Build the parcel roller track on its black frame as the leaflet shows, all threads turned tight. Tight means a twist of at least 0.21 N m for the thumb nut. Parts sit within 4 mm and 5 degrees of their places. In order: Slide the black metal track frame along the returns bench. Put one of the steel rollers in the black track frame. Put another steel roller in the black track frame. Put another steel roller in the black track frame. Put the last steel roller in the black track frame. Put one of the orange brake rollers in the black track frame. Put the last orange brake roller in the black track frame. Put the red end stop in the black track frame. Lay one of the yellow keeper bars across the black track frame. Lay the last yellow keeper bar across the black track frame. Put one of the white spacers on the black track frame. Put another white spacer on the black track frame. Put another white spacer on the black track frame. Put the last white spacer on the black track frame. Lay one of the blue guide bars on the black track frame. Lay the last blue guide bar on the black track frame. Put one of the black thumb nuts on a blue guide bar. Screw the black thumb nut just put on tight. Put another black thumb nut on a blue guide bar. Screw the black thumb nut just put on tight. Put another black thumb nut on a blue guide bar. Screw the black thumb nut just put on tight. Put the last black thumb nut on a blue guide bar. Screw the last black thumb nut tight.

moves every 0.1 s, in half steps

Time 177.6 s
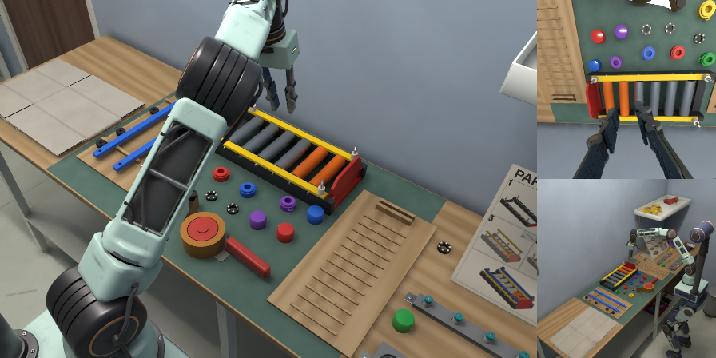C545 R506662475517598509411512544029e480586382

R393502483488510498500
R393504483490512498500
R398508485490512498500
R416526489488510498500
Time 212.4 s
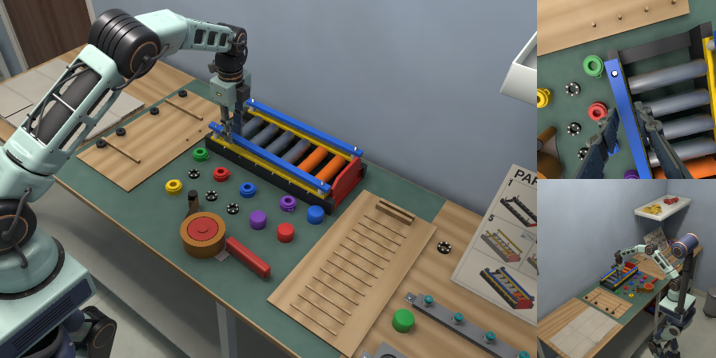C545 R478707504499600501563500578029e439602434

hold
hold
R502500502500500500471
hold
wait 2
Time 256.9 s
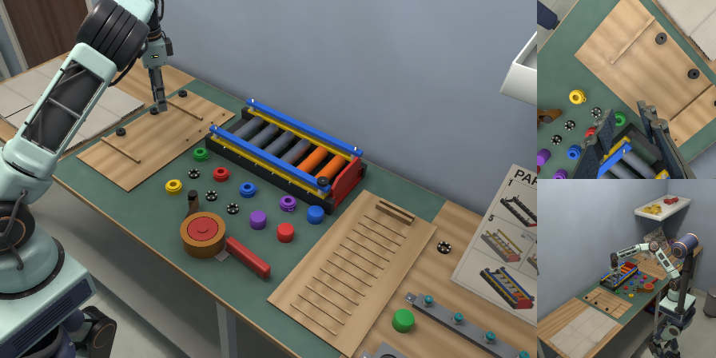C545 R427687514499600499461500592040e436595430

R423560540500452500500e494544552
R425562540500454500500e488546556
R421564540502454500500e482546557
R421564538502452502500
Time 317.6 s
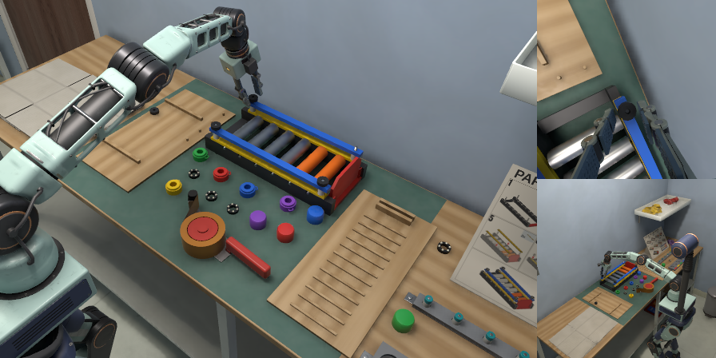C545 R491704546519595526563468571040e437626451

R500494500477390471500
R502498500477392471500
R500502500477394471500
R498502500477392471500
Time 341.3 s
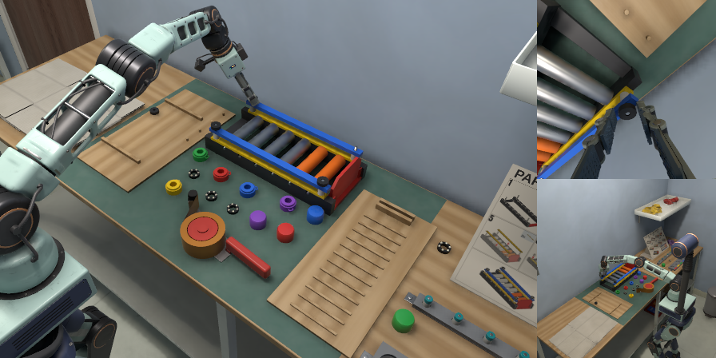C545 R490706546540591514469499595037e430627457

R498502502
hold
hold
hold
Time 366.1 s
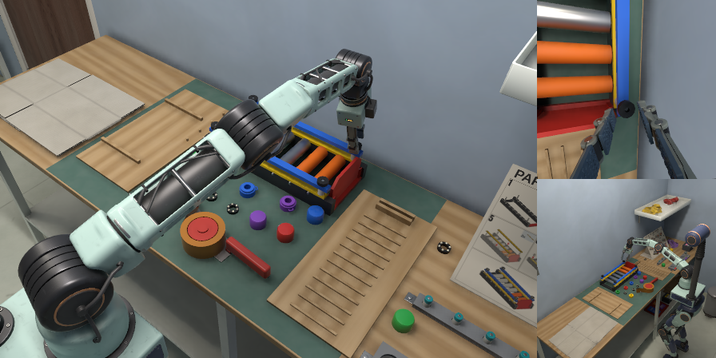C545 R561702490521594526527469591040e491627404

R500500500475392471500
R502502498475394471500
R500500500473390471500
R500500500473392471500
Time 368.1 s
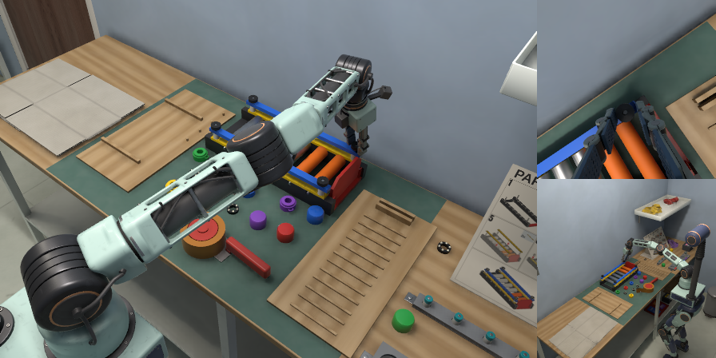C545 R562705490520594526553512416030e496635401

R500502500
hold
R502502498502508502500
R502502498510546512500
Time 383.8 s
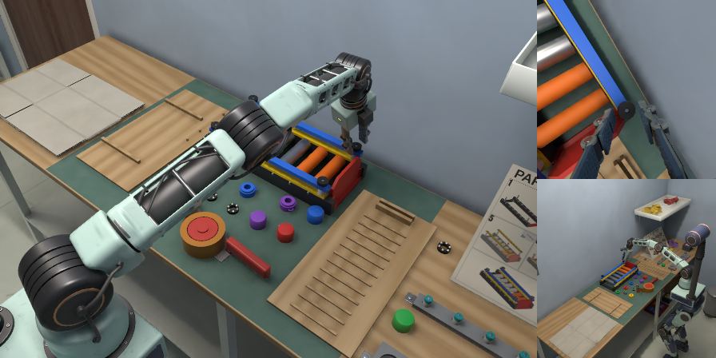C545 R561704489521594527571467562040e491627404

R500492498473390469500
R500498500473392469500
R500500500475394471500
R500500500475392471500e510508492
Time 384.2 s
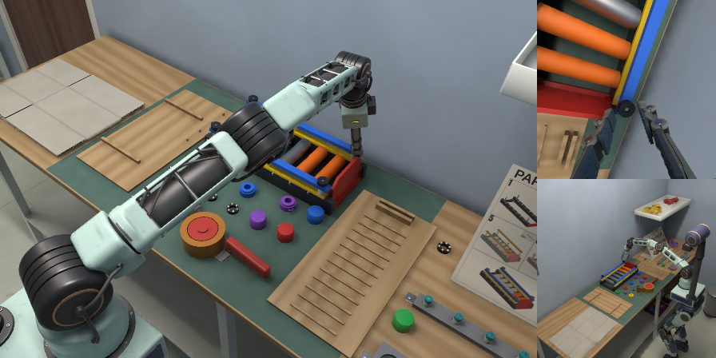C545 R561703489521594527496474596040e492627402

R500500500473392471500
R500502500473392469500
R500500500475394471500
R500498498473392471500
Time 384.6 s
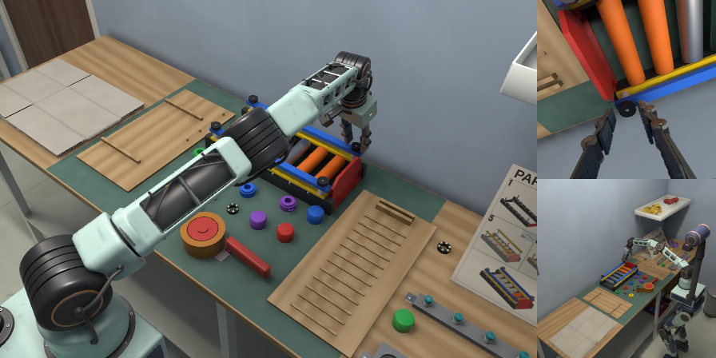C545 R561703489521594526422500563040e493628401

R500500500473390471500
R500502502475392471500e508510492
R500502500475390469500
R500502500475392469500
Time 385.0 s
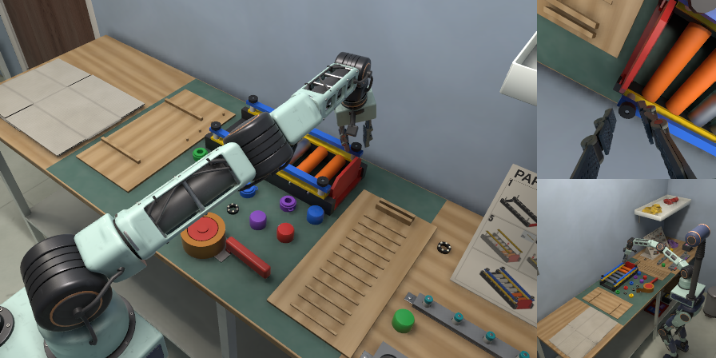C545 R561703489521594527405526485040e495630400

R500498502473392469500
R500500500473392471500
R500500500473390471500
R500500500475390469500
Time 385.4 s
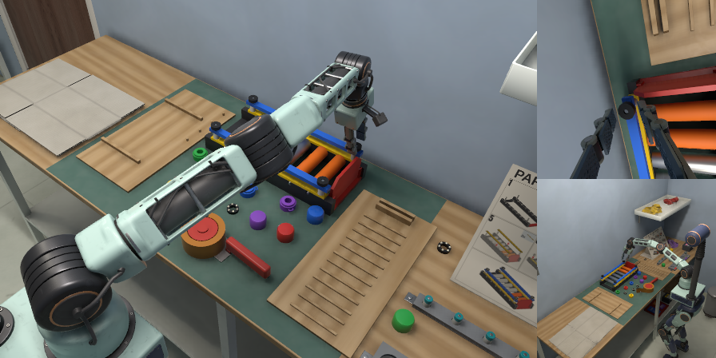C545 R561703489521594526455533417040e495631400

R500502502475390469500e508508494
R500504500473394471500
R502510500473392471500
R502512502477398473496
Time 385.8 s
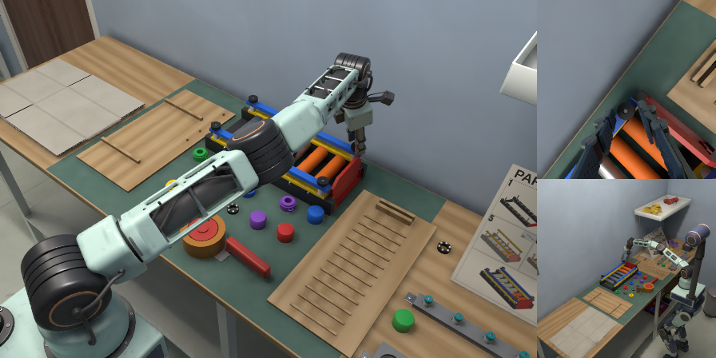C545 R561704490521594526536518408040e496633400

R502514502485436482500
R502514502494478492487
hold
hold
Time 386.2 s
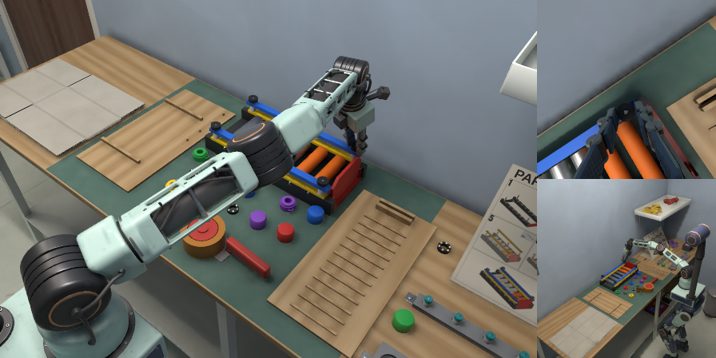C545 R561706490522594526554511416030e496634400

hold
R502504498502508504495
R502504498512546514500
R502502498521588525500
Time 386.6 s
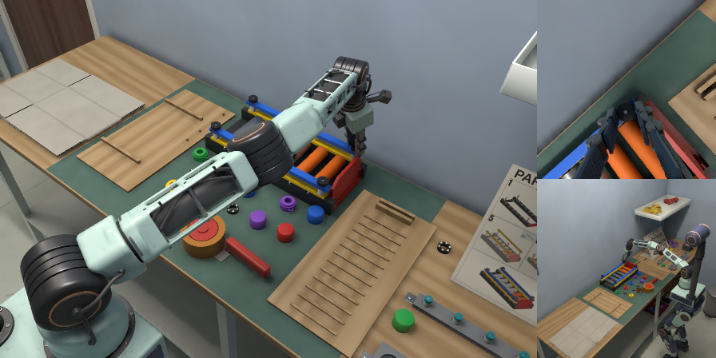C545 R561706490522594527533519407030e496634400

R502502498525608531500e498502500
R502500498527612531500
R502498496527612529500
R502498496527610529500
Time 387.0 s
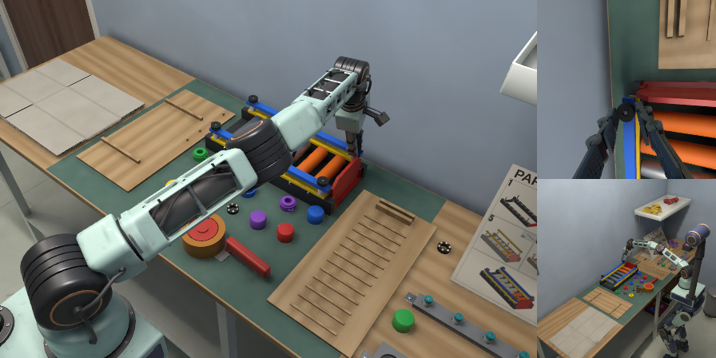C545 R561706491521594526451534419030e495634401

R502498494527610529500
R502498494527612531500
R502498492525612533500e498500502
R502500494525612531500e498500502
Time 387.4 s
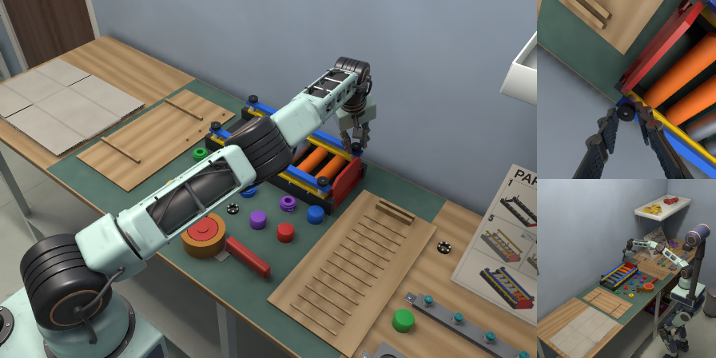C545 R562706491521594527404525489030e495632401

R500500494525612531500
R500500494525610531500
R500500494525612533500
R500498496527612531500
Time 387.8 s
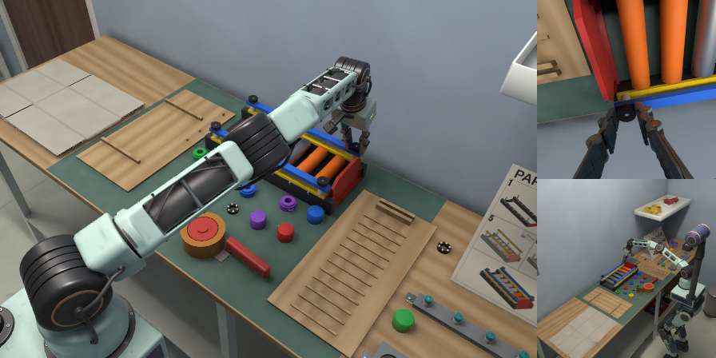C545 R562706490521594527425498566029e494631402

R500500496527612531500
R500498496527610531500
R502498496527610531500e502500502
R502498496527608531500
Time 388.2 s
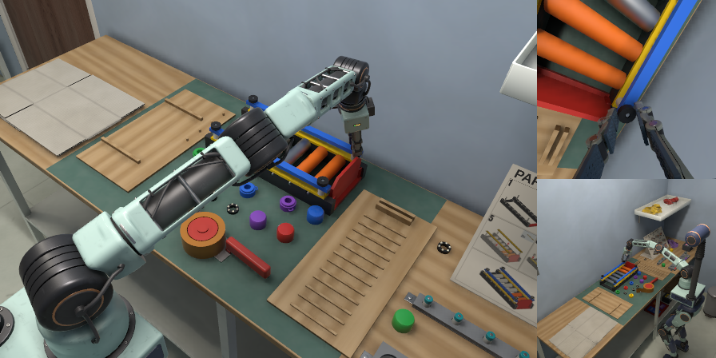C545 R561706490521594526500473596029e493630403

R502498496527608531500
R502498496525610531500
R500498494525612531500
R500498494525610529500
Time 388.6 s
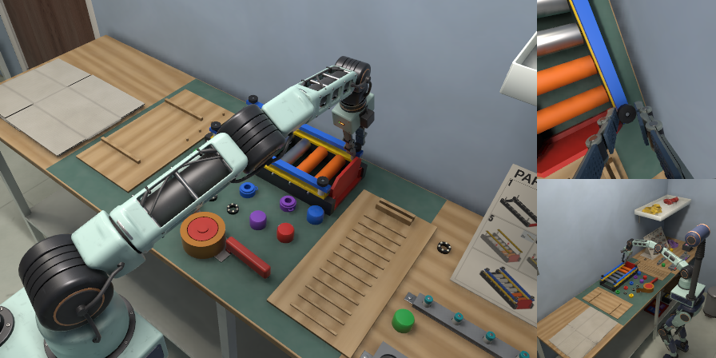C545 R562706490521594527573466559030e492629404

R500498494525612531500
R498498496525606529509
R496498500515566520500
R498498500506524508500
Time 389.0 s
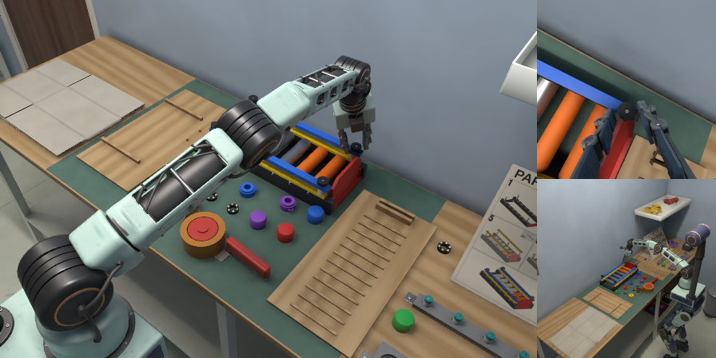C545 R561706490521594527597477502040e490627405

hold
hold
hold
hold
R500492500490456486500
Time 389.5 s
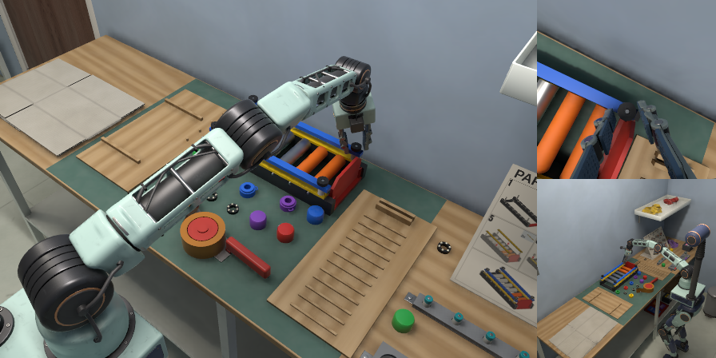C545 R562706490521594527597478502040e490627405

R498486498477412475500
R498482498473396471500e508500490
R498486498475394471500
R500492498475392471500
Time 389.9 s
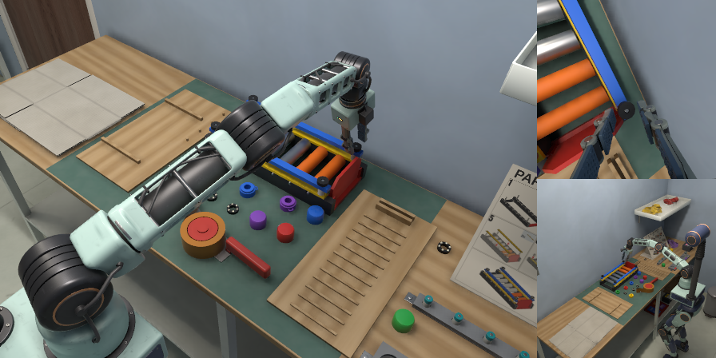C545 R561703489522594526565466568040e492626403

R500498498475394471500
R500502500481392473500
R504502498487390476500
R506502496491392476500
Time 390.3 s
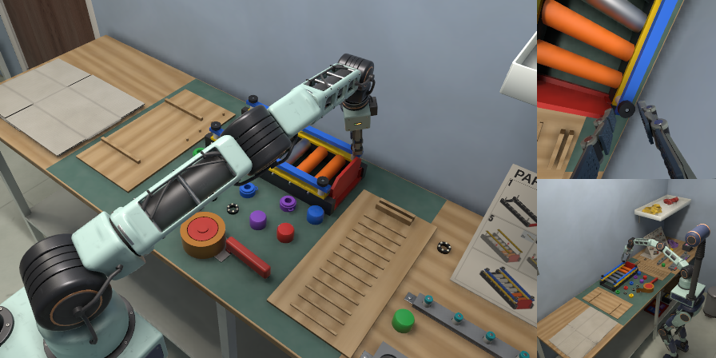C545 R561703489518593531488471595040e494627399

R504502496493392474500
R502502498495394472500e525526473
R502504498499394470500
R504512500501394468500
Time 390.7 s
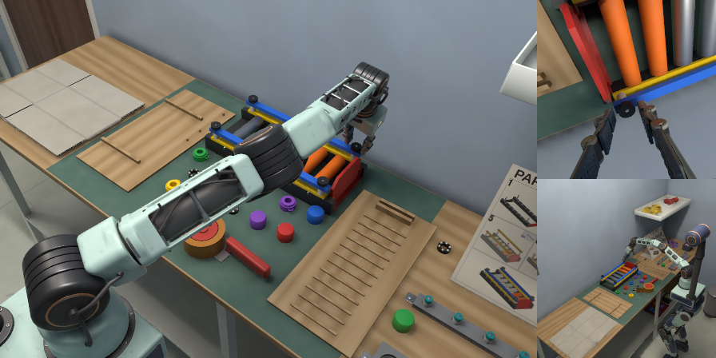C545 R562703489509591540419484556040e500632393

R504514502503400466500
R502516502503438478500
R500512502
R498506502500496498500
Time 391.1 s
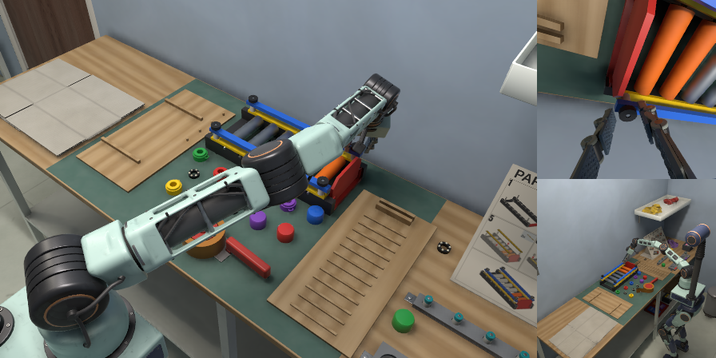C545 R563706489504589545401498512040e502637392

R498502502500500500460
hold
hold
hold
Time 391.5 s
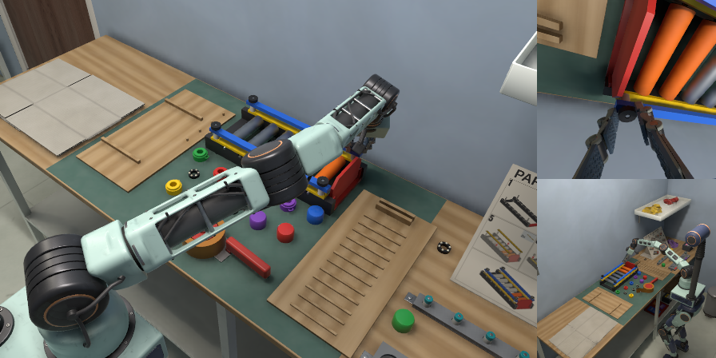C545 R562706489504589545401499512030e502637392

R500500500
R500500500500500500500
R500500500500502500500
R500500500500516500500
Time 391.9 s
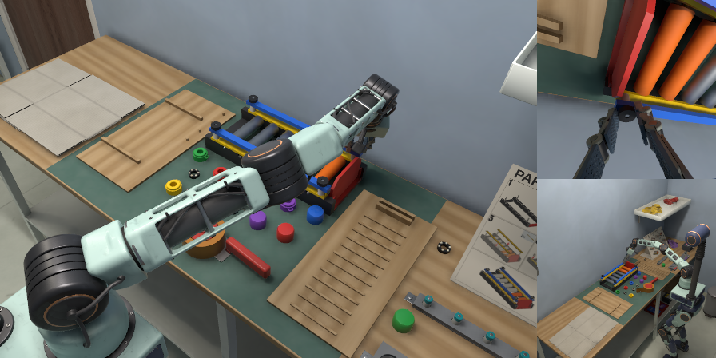C545 R562706489504589545401499512028e502636391

R500500500500530500500
R500500500500538500500
R500500500500538500500
R500500500502538502500
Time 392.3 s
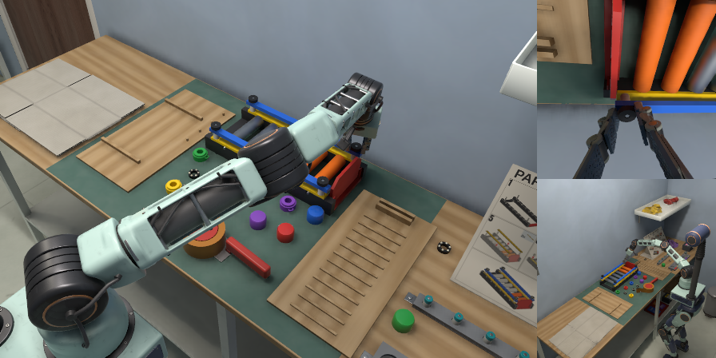C545 R562706489516589542407500536028e501628389

R500498500502536502500
R502498500502522502500
R504498500502508502500
hold
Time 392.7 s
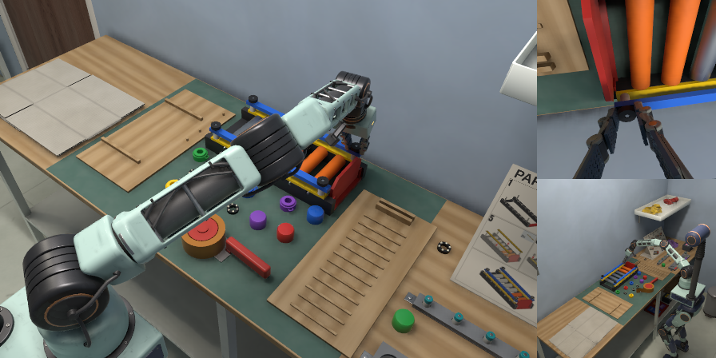C545 R561706489522589539414500551028e498624391

hold
R502498500502516500500
R502498500502530500500
R502496500502536500500e484486516
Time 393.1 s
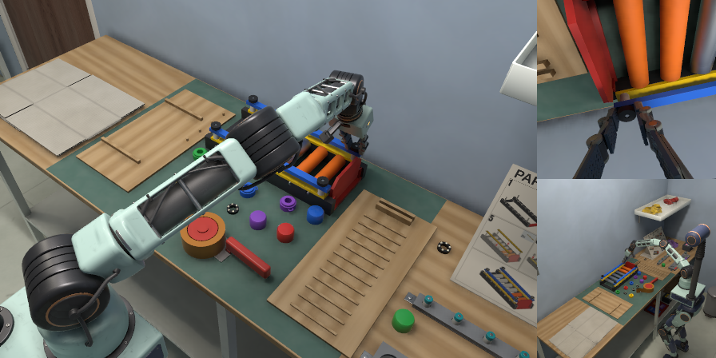C545 R561706490527589536421499562029e497621392

R502496500502534502500
R502496500500522500500
hold
hold
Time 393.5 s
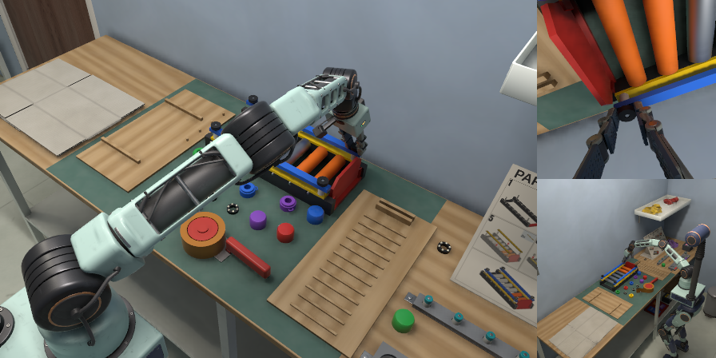C545 R561706490530590532430498571028e495621395

R502496500500516496500
R502496500500530496500
R502496500500536496500
R502494500500534496500
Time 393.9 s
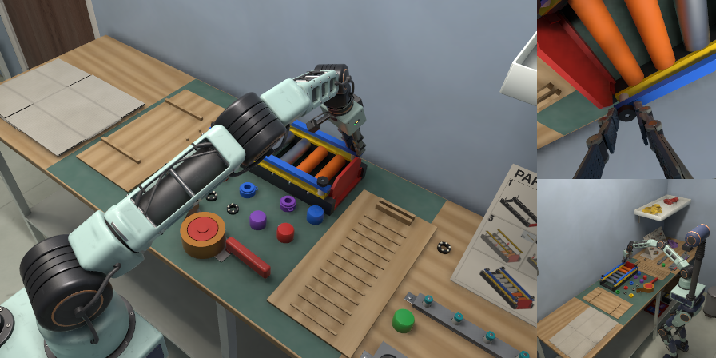C545 R560707490536590525446498584028e491620399

R502494500500522496500
hold
hold
R502494500500514498500
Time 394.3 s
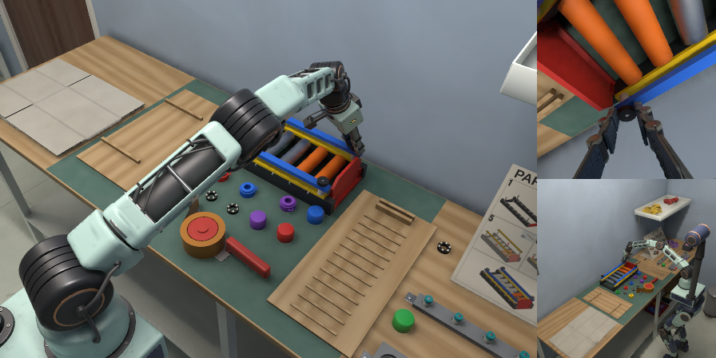C545 R560707490538590522452498588028e489620402

R502494500500528498500
R502494502500534498500
R500494502500536498500
R500494500500536498500
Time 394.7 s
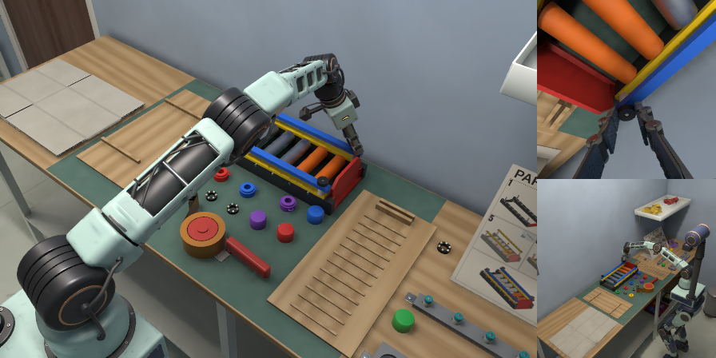C545 R560707491542590512475499597029e485624409

R500494500500534498500
R500494500500520498500
hold
hold
